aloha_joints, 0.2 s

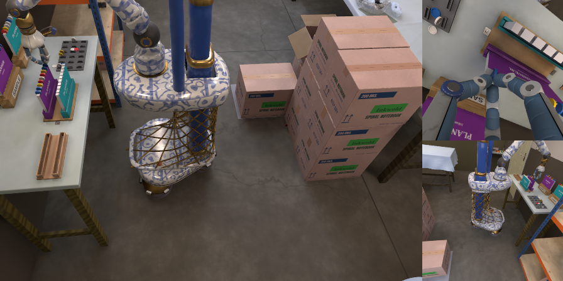R joints 3 26 0 100 0 54 -92, 520 -21 942, -1 0 -100, 0 100 0, 3, tips 0 -9 147, 8 5 147, -9 5 147. Torso joints 513. Base. Camera -14 1177 1915, -12 -58 -80, -99 13 6
[0.047, 0.462, 0.005, 1.754, -0.008, 0.935, -1.612, 0.02, 0.000, -0.009, 0.147, 0.008, 0.005, 0.147, -0.009, 0.005, 0.147, 0.513, 0.000, 0.000, 0.000]

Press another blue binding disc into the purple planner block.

[0.047, 0.462, 0.005, 1.754, -0.008, 0.934, -1.612, 0.00, 0.000, -0.005, 0.147, 0.005, 0.003, 0.147, -0.004, 0.003, 0.147, 0.513, 0.000, 0.000, 0.000]
